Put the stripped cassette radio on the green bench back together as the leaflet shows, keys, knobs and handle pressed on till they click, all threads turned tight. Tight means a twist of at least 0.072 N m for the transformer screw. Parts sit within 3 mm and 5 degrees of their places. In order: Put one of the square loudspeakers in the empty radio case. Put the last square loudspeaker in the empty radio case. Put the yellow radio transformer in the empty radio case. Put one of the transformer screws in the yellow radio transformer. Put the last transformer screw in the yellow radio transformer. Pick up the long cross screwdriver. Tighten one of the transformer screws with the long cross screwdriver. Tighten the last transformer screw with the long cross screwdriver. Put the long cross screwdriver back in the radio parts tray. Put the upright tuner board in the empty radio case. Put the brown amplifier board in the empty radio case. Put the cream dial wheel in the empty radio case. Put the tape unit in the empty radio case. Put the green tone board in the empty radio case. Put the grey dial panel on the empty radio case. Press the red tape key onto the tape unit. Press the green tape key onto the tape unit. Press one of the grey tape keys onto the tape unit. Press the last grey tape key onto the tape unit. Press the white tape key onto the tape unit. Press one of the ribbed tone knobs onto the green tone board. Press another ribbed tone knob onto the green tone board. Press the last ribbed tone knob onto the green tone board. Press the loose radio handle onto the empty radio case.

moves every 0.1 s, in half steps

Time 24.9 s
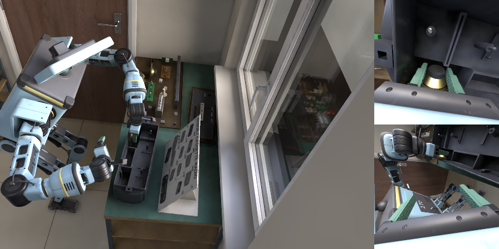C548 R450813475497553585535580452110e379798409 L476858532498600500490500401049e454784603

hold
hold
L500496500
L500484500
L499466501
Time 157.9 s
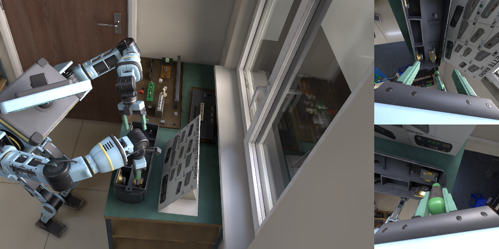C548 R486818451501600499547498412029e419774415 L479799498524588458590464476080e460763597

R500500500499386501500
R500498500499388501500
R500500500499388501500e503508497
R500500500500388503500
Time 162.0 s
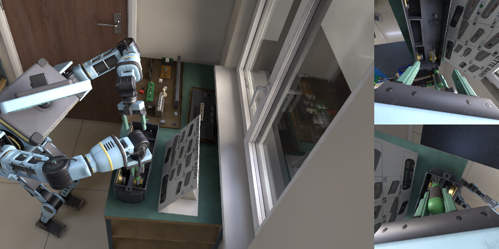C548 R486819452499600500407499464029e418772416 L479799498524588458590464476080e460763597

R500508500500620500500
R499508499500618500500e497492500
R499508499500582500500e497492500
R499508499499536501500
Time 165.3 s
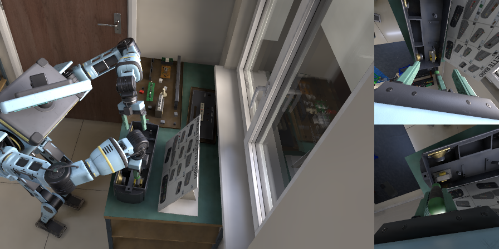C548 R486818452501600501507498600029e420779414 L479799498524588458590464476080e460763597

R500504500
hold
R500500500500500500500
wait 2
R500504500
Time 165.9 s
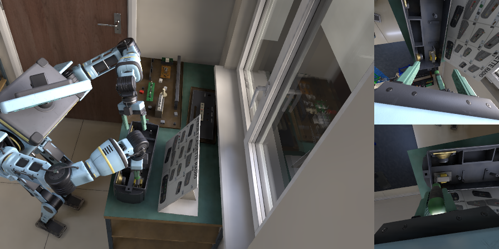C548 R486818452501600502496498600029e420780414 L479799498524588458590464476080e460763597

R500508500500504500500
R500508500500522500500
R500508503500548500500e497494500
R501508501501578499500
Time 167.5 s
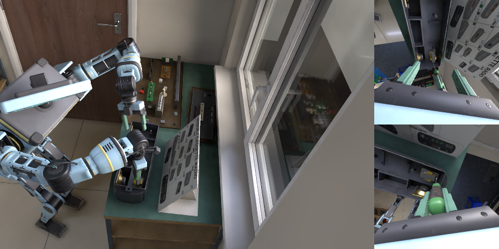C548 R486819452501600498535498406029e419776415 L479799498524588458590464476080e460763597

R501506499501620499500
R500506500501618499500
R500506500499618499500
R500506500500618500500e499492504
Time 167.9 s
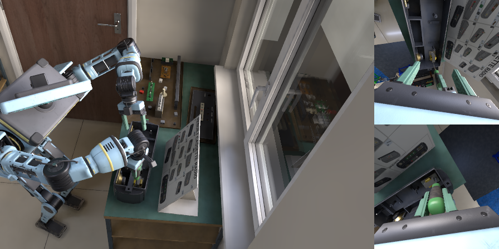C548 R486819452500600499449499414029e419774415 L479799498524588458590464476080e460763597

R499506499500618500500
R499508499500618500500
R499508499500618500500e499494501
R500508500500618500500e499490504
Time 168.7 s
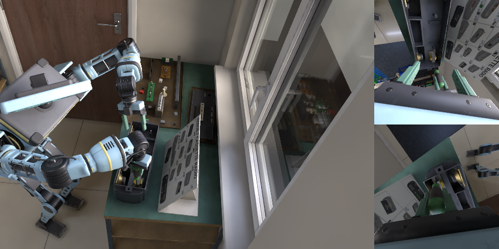C548 R486819452500600501406500534029e418770416 L479799498524588458590464476080e460763597

R500508500500500503500
hold
hold
R499500499
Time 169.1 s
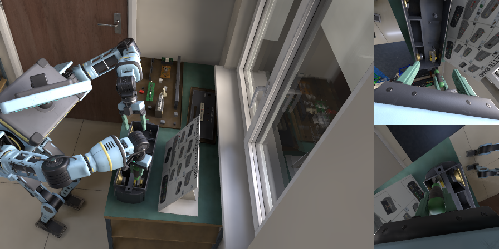C548 R486819452499600501406499534029e418770416 L479799498524588458590464476080e460763597

R499494499499492501500
R499490499499452501500
R499490499499410501500
R499496501500390503500e504504504
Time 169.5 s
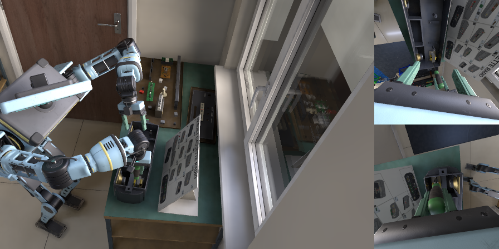C548 R486818451499600500401499489029e418771416 L479799498524588458590464476080e460763597

R500500500500388503500
R501500501499388501500
R500500500499388501500e501506499
R500498500499388501500
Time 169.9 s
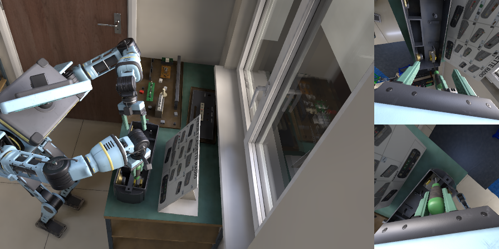C548 R486818452499600499434498425029e419773416 L479799498524588458590464476080e460763597

R501498499499388501500
R500500500500388503500e498506496
R500500500500388503500
R500500500499386501500
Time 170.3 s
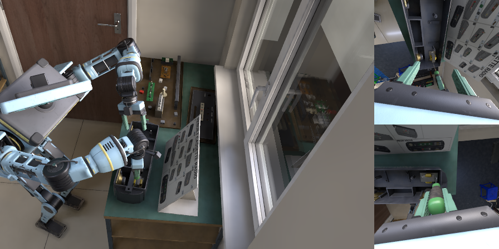C548 R486818451501600499523498403029e419774415 L479799498524588458590464476080e460763597

R500500500499386501500e501508496
R500500500499388501500
R500500500500388503500e500504497
R501500501500388503500
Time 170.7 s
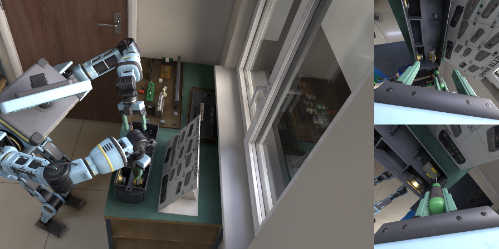C548 R486818451501600499588498453029e419776414 L479799498524588458590464476080e460763597

R501498501500388500500
R500500500500386500500e501506496
R500500500499386501500
R500500500499388501500e501500501
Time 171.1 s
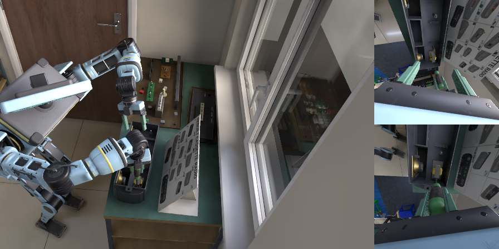C548 R486818451502600501597498525029e419778414 L479799498524588458590464476080e460763597

R501500501499388501500
R500498500499388501500
R499500501499386501500
R500500500499386501500e503504503
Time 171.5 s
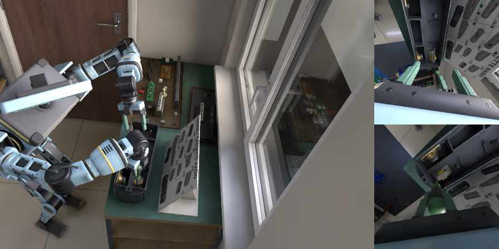C548 R486818452501600501535498594029e420779414 L479799498524588458590464476080e460763597

R500500500500394503500
R499500501501434501500
R499504501
hold
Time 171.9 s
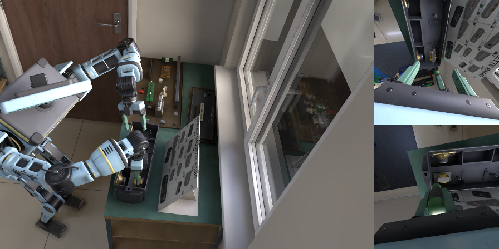C548 R486819452500600502496498600029e420780414 L479799498524588458590464476080e460763597

R501502499500500500500
hold
R500500500
hold
R500502500
R500506500500504500500
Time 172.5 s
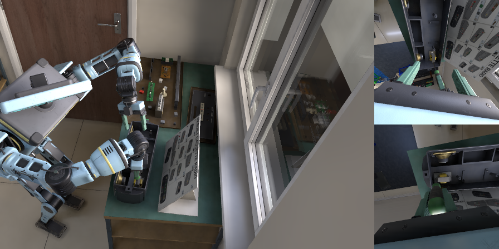C548 R486819452500600502496498600029e420780414 L479799498524588458590464476080e460763597

R500508500500522500500e496496496
R500512500500548500500
R500512500500578500500
R500512500500600500500
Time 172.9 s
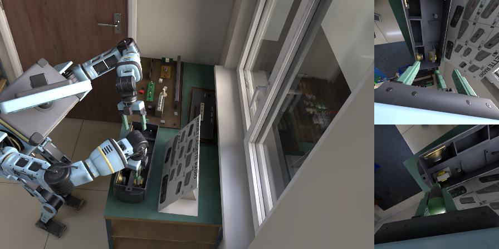C548 R486819452502600502539498592029e420779414 L479799498524588458590464476080e460763597

R501512499500612500500e497498497
R501512499501614499500e496494496
R501512499501614499500e497496497
R501512499501614501500
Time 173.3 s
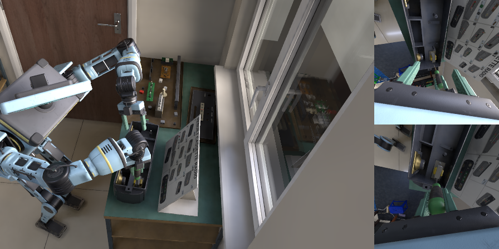C548 R486819452503600501595497532029e419778413 L479799498524588458590464476080e460764597

R500512500501614501500
R500512500501616499500
R499512499501620499500e501494501
R500512500503620500500e500492503
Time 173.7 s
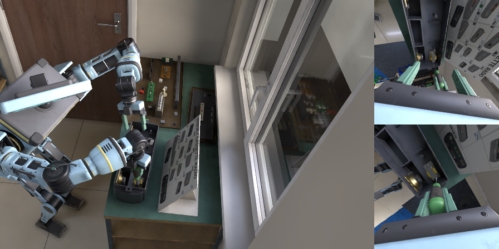C548 R486819451502600499585497448029e419777414 L479799498524588458590464476080e460763597

R500512500503620500500e500494503
R501508499501620499500e500494503
R500506500500620497500
R500506500499618499500
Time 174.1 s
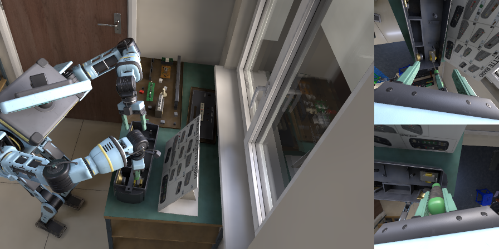C548 R486820452501600498514498401029e419775415 L479799498524588458590464476080e460763597

R501506499500618500500
R500500500500496500500e500498500
hold
R500500500
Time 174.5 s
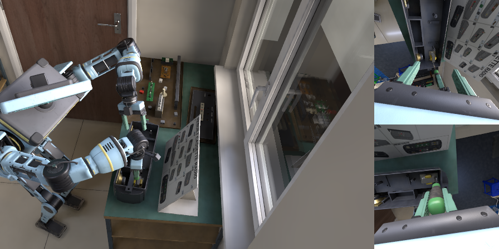C548 R486820452501600498504498400029e419775415 L479799498524588458590464476080e460763597

hold
hold
hold
R500500500500504500500
R500500500500512500500
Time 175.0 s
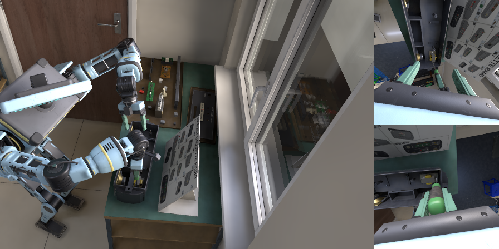C548 R486820452501600498504498400029e419775415 L479799498524588458590464476080e460763597

R500498500500512500500
R500496500500506500500
R500492500
R500488500
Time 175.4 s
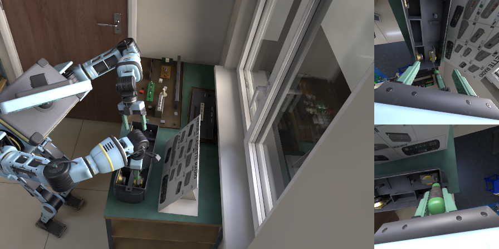C548 R486819452500600499497499400029e419775415 L479799498524588458590464476080e460763597

R499490501
hold
hold
R500482500 L499500499499502501500
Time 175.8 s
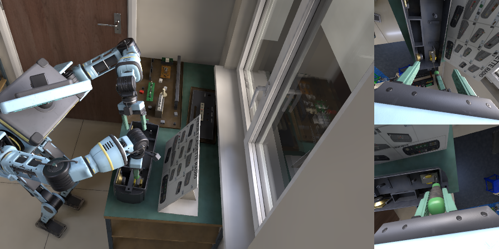C548 R486818452500600498497499400029e419774415 L479799498524588458590464476080e460763597

R500462500 L498500496497502503497
R500436500 L497498495497504503500
R500422500499500499500 L495498493497506503500
R496428502500490497500 L494498492495506506500
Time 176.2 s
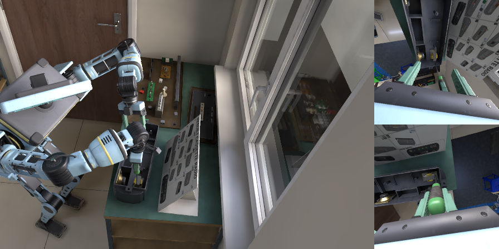C548 R486805452501600498498498400029e418769419 L478799497521587456590466474077e460764597

R490446505503480497500 L494498492493506507497
R489466503504472496500e487482488 L494498489493508507500
R488482505504466493500e487488478 L492498485491510508497
R486492506504464493500e487498472 L491498484489512509500
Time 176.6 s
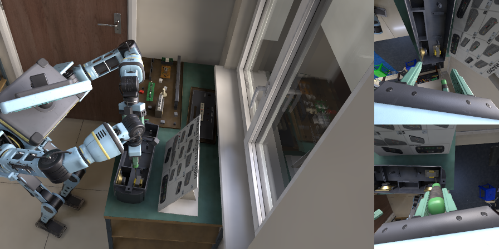C548 R483797453505600501518500402029e416765417 L477799494513586450591469471071e461766597

R485496505504464493500e488502471 L491498484489514512497
R483500507504462493500e490508469 L489498482489514512500
R483502507504460493500e487506470 L489496482488514511497
R481502507504452490500 L488496484488514511500
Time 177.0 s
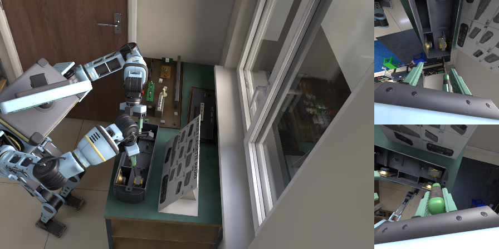C548 R480796454510599506545501411029e413766410 L474798491501582443589474464065e463770597

R478500510502444486500 L489496485489512512497
R474502511501438484500 L491494484488512511500
R472502513499434483500 L489496482488512511497
R474502511499434480500e481518461 L491496484488514511500
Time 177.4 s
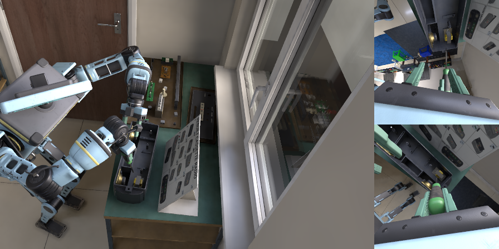C548 R475797456519597513580493440029e410769402 L472797487488576436588478457059e464774596

R472502510496436478500e478516462 L491496484488514511497
R472502510494436476500e478516464 L488496484488512511500
R474502511494436476500e481516470 L489496485488512511497
R474500511493436475500 L489494485488512511500
